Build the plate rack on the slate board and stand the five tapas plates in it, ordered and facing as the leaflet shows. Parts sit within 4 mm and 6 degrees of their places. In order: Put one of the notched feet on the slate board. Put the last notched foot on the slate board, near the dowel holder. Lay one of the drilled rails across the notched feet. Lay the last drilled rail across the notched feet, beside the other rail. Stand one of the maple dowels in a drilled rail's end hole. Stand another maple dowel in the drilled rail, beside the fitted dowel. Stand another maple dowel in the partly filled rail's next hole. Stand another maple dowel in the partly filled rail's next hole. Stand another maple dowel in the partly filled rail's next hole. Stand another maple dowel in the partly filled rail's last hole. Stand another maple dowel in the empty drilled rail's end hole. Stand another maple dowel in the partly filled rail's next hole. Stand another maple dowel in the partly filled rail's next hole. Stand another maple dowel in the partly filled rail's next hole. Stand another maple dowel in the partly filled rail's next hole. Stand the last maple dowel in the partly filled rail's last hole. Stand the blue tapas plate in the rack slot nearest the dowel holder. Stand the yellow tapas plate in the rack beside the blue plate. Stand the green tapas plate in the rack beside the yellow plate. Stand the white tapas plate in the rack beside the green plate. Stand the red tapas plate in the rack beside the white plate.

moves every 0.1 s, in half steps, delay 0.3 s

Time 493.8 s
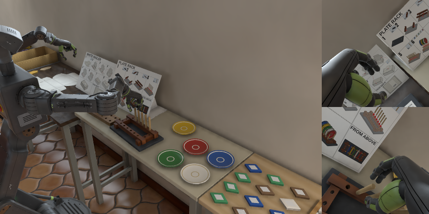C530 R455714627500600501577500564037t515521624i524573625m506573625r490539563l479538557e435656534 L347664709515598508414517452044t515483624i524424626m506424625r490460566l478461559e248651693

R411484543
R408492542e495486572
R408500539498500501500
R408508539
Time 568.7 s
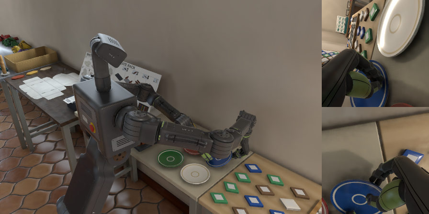C530 R578738544433573512574568498022t515528624i523565626m506564626r490540566l479539560e548670476 L551744546553584509469510594000t515459624i523451625m506450625r490459561l479460555e469685617

Rt500505500i500494500m500494500
Rt500505500i500494500m500499500
Rt500505500i500493499m500500499
Rt500505500i500499499
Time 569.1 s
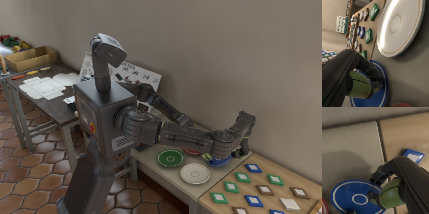C530 R578738544433573512574568498009t515533625i524558626m507557626r490540566l479539560e548671476 L551744546553584509469510594000t515459624i523451625m506450625r490459561l479460555e469685617

Rt500505500
Rt500503498i499495498m500497499
Rt501506497i498490498m499494498r500501498l500500498 L493502504
Rt501510496i498488497m499492497r500500497 L484484503e499488511
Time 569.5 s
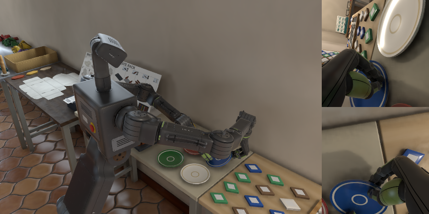C530 R578738544433573512574568498003t515538625i524556626m507557625r490540566l479539560e548671476 L551744546553584508469510594000t515459624i523451625m506450625r490459561l479460555e469685617

R496496501t501512496i498490497l501500497 L471460506501498502500
R492486499501500492500t501514495i498492497m500496498r500500497 L459438523500490503500
R485478497503500482500r500500497l501501497 L452430545497480505500
R479470497504500473500r500500497 L450434565494472508500
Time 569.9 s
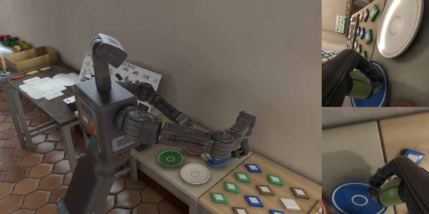C530 R578738544433573512574568498001t515538624i524553626m506554625r490540564l479539558e548671476 L549742546553584509468510594000t515459624i523450625m506450625r490459561l479460555e468685618

R476464496506500469500r500500497l500500498 L451438576492468509500
R473462496508500465500r500500497l500500498 L455442581492468509500
R468462495506500464500 L457442582492468509500i500502499
R466460497505500465500 L454442582490466510500t500496499e447466549
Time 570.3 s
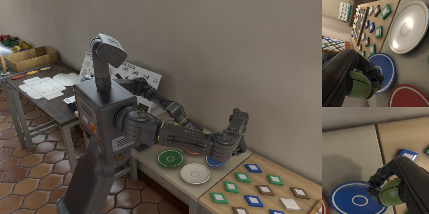C530 R576734544445582514583556499000t515539624i524553626m506555625r491540560l479540555e548669470 L539729557547587514453511588000t515459624i523450625m506450625r490459561l479460555e461682629

R465458495504500463500t502513496r499501498l500501499 L454442582490466510500
R462450495504500463500 L455442584491466508500
R461440496505500465500e495480481 L455442584489466506500
R461430496503500466500m499495498r500501499l500501499 L454442582488466507500
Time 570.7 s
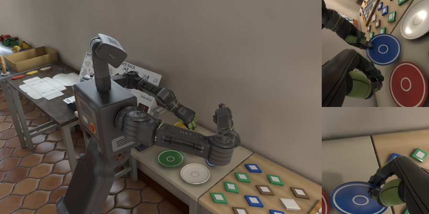C530 R571726543469594517595531501000t515539624i524553626m506555625r491540558l479540553e545665460 L530717575537591519433512573000t515459624i524450625m506450625r490459561l479460555e449677641

R459426500503498469500 L454442582489466506500
R454434520501488473500 L454444582489468506500
R451444541501478479500t503514495r500502499 L454442582488468505500
R447460559499470486500 L453442585487466503500
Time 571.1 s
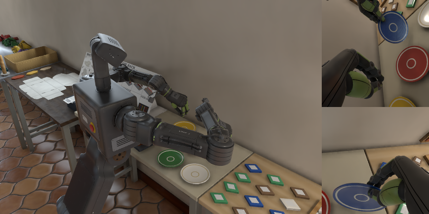C530 R564713543495598520600505502000t514538625i524552626m506555625r490541557l478541551e544661456 L520704593528594519416514552000t515459624i524450625m506450625r490459561l479460555e435670649

R449472568498466491500 L453444585488466502500
R447476567498464494500 L454444582488466502500e430468509
R446474563499464493500e513486554 L452442581488468502500e434464502
R443472557499464493500 L452440581488468502500
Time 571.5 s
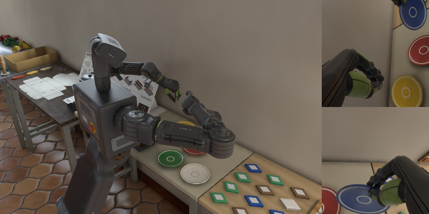C530 R554703552506598520598490519000t514539624i524552626m506555625r490543556l478542551e547659462 L510692611521596517405515528000t515459624i524450625m506450625r490459561l479460555e419664654

R442470556501464492500 L454442582489466499500
R440468552502464493500 L454444582487466497500
R440468550502464493500 L455442581487466497500
R439468548502464493500 L454444579490468498500
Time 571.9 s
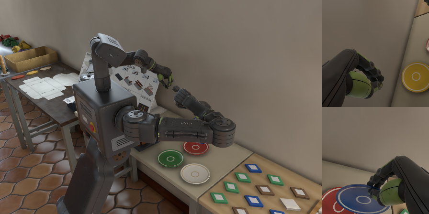C530 R542698567505598520588486545000t515539624i524552626m506555625r490543556l478542551e550656474 L500680629516598512401516503000t515459624i524450625m506450625r490459561l479460555e403657655

R437468547502464493500 L456446575490470498500
R436466542505464493500 L466456559492474496500
R435468541506464495500 L475470539496482498500
R434468539506464495500 L487482519499490498500
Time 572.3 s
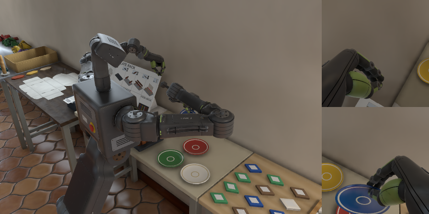C530 R529691579505597523572481566000t515539624i524552626m506555625r490543556l478542551e551653484 L491669647516598508404517477000t515459624i524450625m506450625r490459561l479460555e392654654

R434468536505464493500
R433470535505464493500
R433470535506464495500
R431470533507464496500e489484540
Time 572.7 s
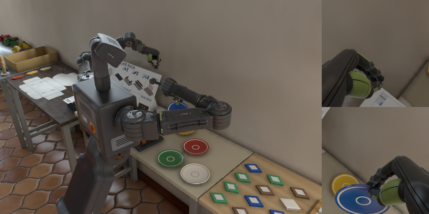C530 R515684589503596527551475582000t515539624i524552626m506555625r490543556l478542551e550650494 L486663655517598506408518465000t515459624i524450625m506450625r490459561l479460555e387653653

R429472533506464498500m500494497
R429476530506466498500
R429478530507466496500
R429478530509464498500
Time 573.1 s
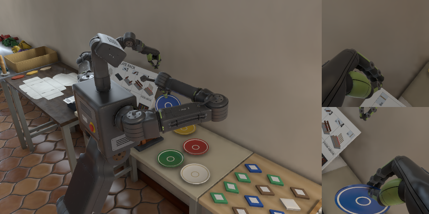C530 R500678597499595531526470592000t515539624i524552626m506555625r490543556l478542551e549647503 L486663655517598506408518465000t515459624i524450625m506450625r490459561l479460555e387653653

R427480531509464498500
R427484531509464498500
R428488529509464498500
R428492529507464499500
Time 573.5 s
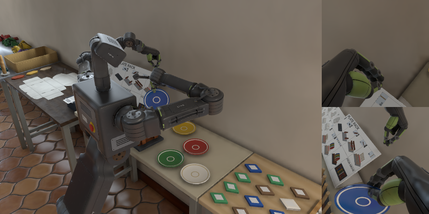C530 R484674605492593535500465594000t515539624i524552626m506555625r490543556l478542551e546645513 L486663655517598506408518465000t515459624i524450625m506450625r490459561l479460555e388653653

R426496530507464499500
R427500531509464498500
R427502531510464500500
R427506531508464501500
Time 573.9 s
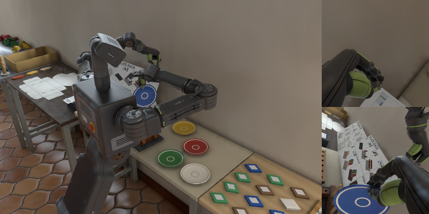C530 R470672612485592536477461589000t515539624i524552626m506555625r490543556l478542551e541645523 L486663655517598506408518465000t515459624i524450625m506450625r490459561l479460555e388653653

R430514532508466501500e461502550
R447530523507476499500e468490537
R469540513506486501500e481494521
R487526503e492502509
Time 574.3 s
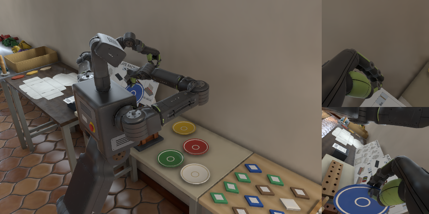C530 R452674621475590536451456576000t515539624i524552626m506555625r490543556l478542551e534646534 L486663655517598506408518465000t515459624i524450625m506450625r490459561l479460555e388653653

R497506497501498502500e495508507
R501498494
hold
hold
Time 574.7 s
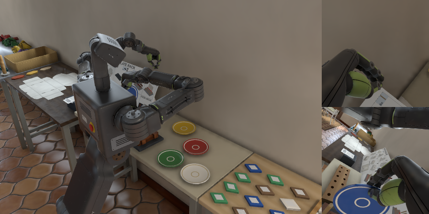C530 R445681625471589536444454569000t515539624i524552626m506555625r490543556l478542551e530645539 L486663655517598506408518465000t515459624i524450625m506450625r490459561l479460555e388653653

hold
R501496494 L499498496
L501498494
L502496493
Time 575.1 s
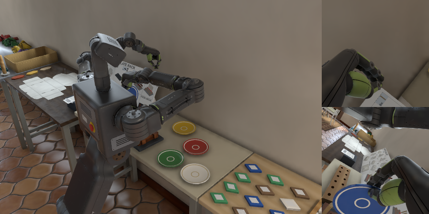C530 R445681624471589536444454569000t515539624i524552626m506555625r490543556l478542551e530646539 L486663655517598506408518465000t515459624i524450625m506450625r490459561l479460555e388653653

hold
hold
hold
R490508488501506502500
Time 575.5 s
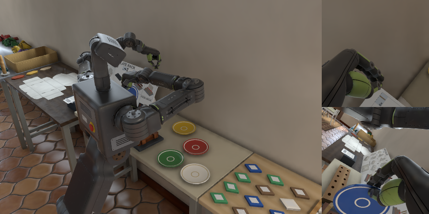C530 R446680624471589536444454569000t515539624i524552626m506555625r490543556l478542551e530646539 L487663655517598506408518465000t515459624i524450625m506450625r490459561l479460555e388653653

R483518483505510503500
R489538486505508503500 L499498496
R496554493
R499564496
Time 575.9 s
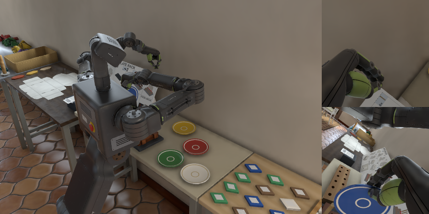C530 R444682623471588537447453570000t515539624i524552626m506555625r490543556l478542551e530648539 L487663655517598506408518465000t515459624i524450625m506450625r490459561l479460555e388653653

R499562498
R497554500
R494544499
R494530499t504512496m500493496
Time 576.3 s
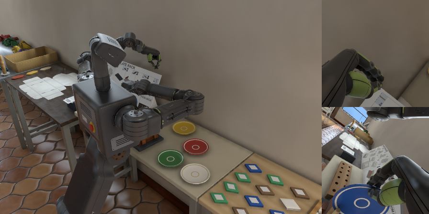C530 R443694622471587539449451571000t515539624i524552626m506555625r490543556l478542551e530662539 L487663655517598506408518465000t515459624i524450625m506450625r490459561l479460555e388653653

R499520498e493532498
R500512497e495530497
R500508497e495526497
Re496516498
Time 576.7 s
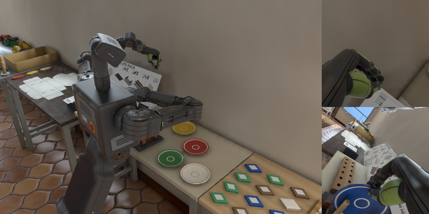C530 R443704623472587539449452571000t515539624i524552626m507555625r490543556l478542551e529670539 L486663655517598506408518465000t515459624i524450625m506450625r490459561l479460555e388653653

R499500496501502502500e498502501
R500498497e500494503
R500498497500500500500e498500501
Re497500503
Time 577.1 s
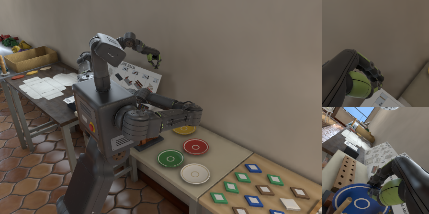C530 R443706623471587539449451571000t516539624i524553626m507555625r490543556l478542551e528676538 L487663655517598506408518465000t515459624i524450625m506450625r490459561l479460555e388653653

hold
Rt502510497i498494498m499496498
Rt501503499i499498499m500499499
R500496497t500499500i500501500m500501500
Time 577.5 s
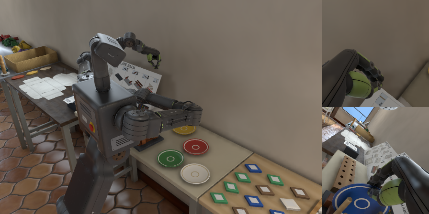C530 R443706623471587539449451571000t516539624i524553626m507555625r490543556l478542551e528676538 L486663655517598506408518465000t515459624i524450625m506450625r490459561l479460555e388653653

Rt500497500i500503500m500503500
Rt500495500i500505500m500505500
Rt500494500i500508499m500506500r500498504l500500503
R499496496t500497500i500506499m500503500l500499503
R502488490i500503500r500498507l501498506
R507478486m499499500
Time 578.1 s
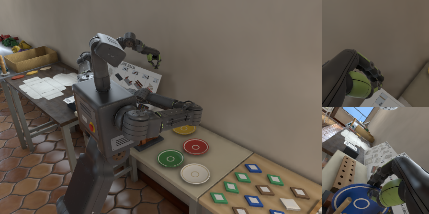C530 R443706623471587539449451571006t515536624i524556626m507558625r490543556l478542551e528675538 L486663655517598506408518465000t515459624i524450625m506450625r490459561l479460555e388653653

R509468482l500500503
R510466481r500500502l500500502
R509470482r500500502
R505476488i499499500r500500502
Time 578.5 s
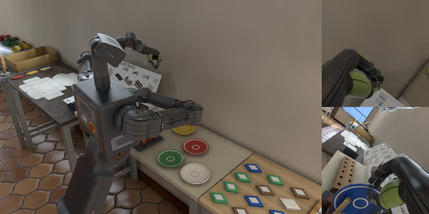C530 R444703622471587540449451571014t515533624i524562626m507561625r490540563l479540557e529674537 L486663655517598506408518465000t515459624i524450625m506450625r490459561l479460555e388653653

R502484493l500499501
hold
hold
hold
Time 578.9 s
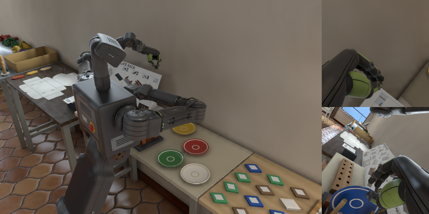C530 R446697619471587540449451571013t515533624i524561626m506561625r490540565l479540559e532670536 L487663655517598506408518465000t515459624i524450625m506450625r490459561l479460555e388653653

R521500491497506500500t500505500i500494500m500495500 Lt500499500i500499500m500499500l500500501
R544500484495512497500 Lt500508501i501490502m500490501r500500502l500500502
R567500478492518496500t500505500i500493499m500495500 Lt500518501i501481501m501484500r500501503l500500503
R583502475489524496500t499505500i500494499m500495500 Lt500521500i501479500m500479500r500502503
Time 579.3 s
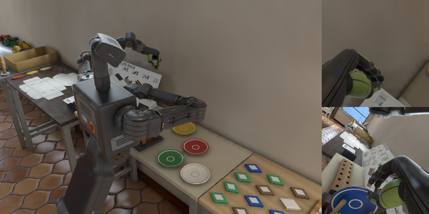C530 R446697619471587539450451571013t515533624i523560626m506561625r490540566l478539560e532669536 L486663655517598506408518465000t515459624i524450625m506450625r490459561l479460555e388653653

R592506476486526496500t499504500m500495500 Li499485499r500500502l500500502
R593508481485526497500t500505500m500496500 Lr500500502
R592512486485526497500t501504498i500498499m500498499
R592516489485528497500t501509497i499495499m500496498r500500498l501501498 Lm500499500r500499502l500501501
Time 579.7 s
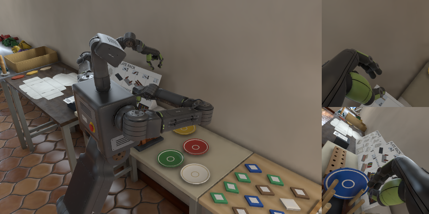C530 R460697615478590537458457580000t515538625i523553625m506555625r490540566l478539560e538668527 L487663655517598506408518465025t515474625i525434626m507434625r491461563l478460557e388653653

R593520493485528497500t501508497i499496499m500497498r500500497l501501497
R592524499486526499500t500504499i499497499m500498499
R592528505486526499500r500500497l500500498
R590532509486526499500l500500498
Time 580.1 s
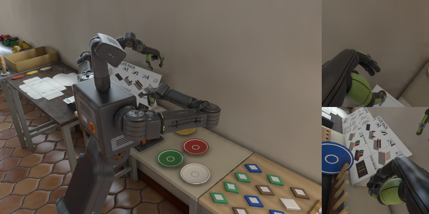C530 R483701611488595529478469592000t515542624i524551626m506551625r490540565l479539558e544664517 L486663655517598506408518465040t515481624i524426625m507426625r491460566l478460559e388653653

R585536515486526499500r500501498l500501498
R583540522487526500500 Ll501500500
R578544526487524500500
R573544525489522499500
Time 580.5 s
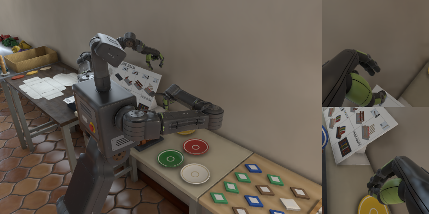C530 R501707612492597522494478597000t515542624i524550625m506551625r490540561l479540556e546663512 L487663655517598506408518465040t515481624i524426625m507426625r491460566l478461559e388653653

R556534521492516499500
R537524516494512499500
R516510507
R504502499
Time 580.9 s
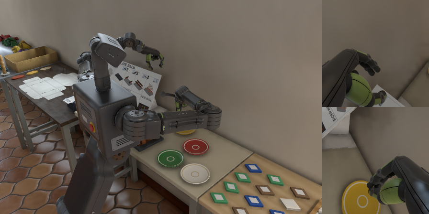C530 R520718618495599512513489598000t515542624i524550625m506551625r490541560l479541555e545665515 L487663655517598506408518465040t515481624i524426625m507426625r491459566l479461559e388653653

hold
hold
hold
B494494506
